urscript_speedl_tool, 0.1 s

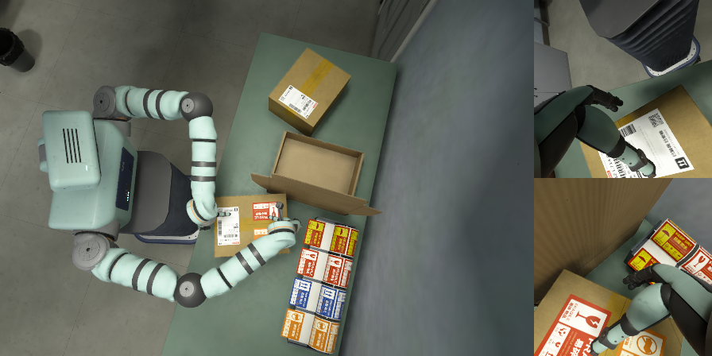R 51 1122 86, -42 85 32, 88 47 -10, 81, tips 13 -10 103, 18 89 104, 3 90 105. L -178 1123 84, 53 85 2, 79 -50 34, 81, tips 13 10 103, 18 -89 104, 3 -90 105. Base. Camera 1270, -1 98 20, 100 1 0

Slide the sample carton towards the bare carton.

speedl(in_tool([-0.004, -0.013, -0.005, 0.00, 0.00, 0.00]), a=5) # right
rq_move(0) # right
set_thumb([0.000, 0.000, 0.000]) # right
set_index([0.000, 0.000, 0.000]) # right
set_middle([0.000, 0.000, 0.000]) # right
speedl(in_tool([-0.005, 0.003, -0.009, 0.00, 0.00, 0.00]), a=5) # left
rq_move(0) # left
set_thumb([0.000, 0.000, 0.000]) # left
set_index([0.000, 0.000, 0.000]) # left
set_middle([0.000, 0.000, 0.000]) # left
set_base([0.000, 0.000, 0.00])
